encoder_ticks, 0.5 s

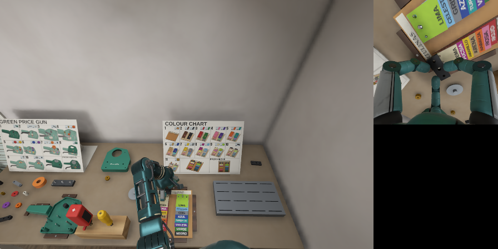R joints 38 22 80 -39 -93 -107, 380 -316 60, -2 2 -100, 44 90 1, 29, tips 0 -22 135, 22 13 137, -18 10 135. Torso joints 801. Base. Head -55 43. Camera 78 -67 841, 42 -60 -68, -82 -58 0
2475,2296,2961,1605,986,829,29,0,-22,135,22,13,137,-18,10,135,801,0,0,2048,1426,2537

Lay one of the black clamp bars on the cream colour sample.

2454,2277,2960,1605,1003,866,14,0,-20,134,16,9,133,-15,8,133,801,0,0,2048,1427,2537
